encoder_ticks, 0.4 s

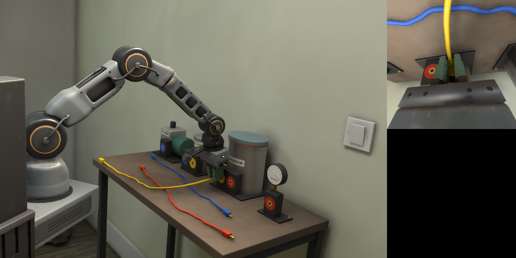R joints 42 44 86 3 38 -11, 483 -371 58, 17 -11 -98, 54 84 0, 15. Torso joints 545. Base. Camera -789 -758 530, 91 35 -23, 37 -93 8
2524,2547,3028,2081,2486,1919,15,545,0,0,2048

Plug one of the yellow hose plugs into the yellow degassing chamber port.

2524,2546,3029,2080,2484,1919,27,546,0,0,2048
